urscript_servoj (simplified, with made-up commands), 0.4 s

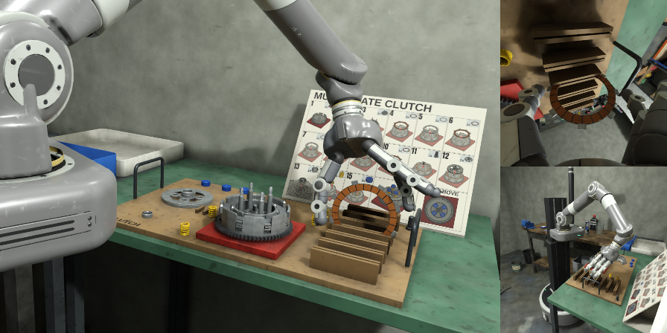R joints -19 50 -26 84 -31 74 56, 630 -106 89, -22 -47 -85, 36 -85 38, 143, tips 0 -84 176, 30 125 157, 0 82 178, -30 122 160. Torso joints 781. Camera -69 -545 360, 66 71 -25, 74 -66 7
servoj([-0.3400, 0.8662, -0.4517, 1.4745, -0.5365, 1.2929, 0.9814])
rq_move(15)
set_thumb([0.000, -0.084, 0.176])
set_index([0.030, 0.125, 0.157])
set_middle([0.000, 0.082, 0.178])
set_ring([-0.030, 0.122, 0.160])
set_torso([0.781])

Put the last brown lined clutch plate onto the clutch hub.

servoj([-0.3361, 0.8732, -0.4503, 1.4727, -0.5319, 1.2819, 0.9847])
rq_move(29)
set_thumb([0.000, -0.080, 0.176])
set_middle([0.000, 0.075, 0.178])
set_ring([-0.030, 0.125, 0.156])
